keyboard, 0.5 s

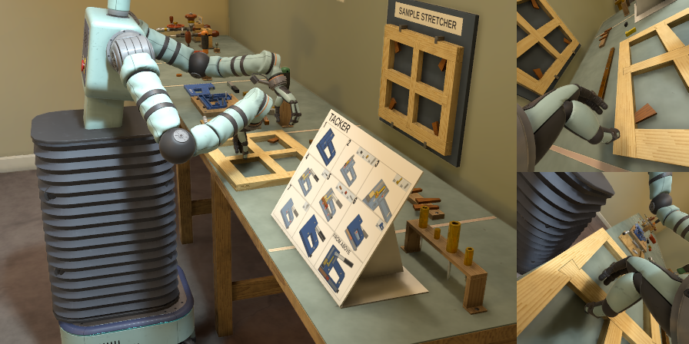R -51 660 1788, 0 100 0, -36 0 93, 45, tips 12 10 105, 17 67 105, 3 68 105. L 88 627 2006, -11 98 -14, -82 -1 57, 39, tips 12 -14 104, 18 -65 105, 3 -65 105. Base. Camera 693, 0 37 93, 100 0 0

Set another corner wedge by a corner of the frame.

R> r32 L> x1
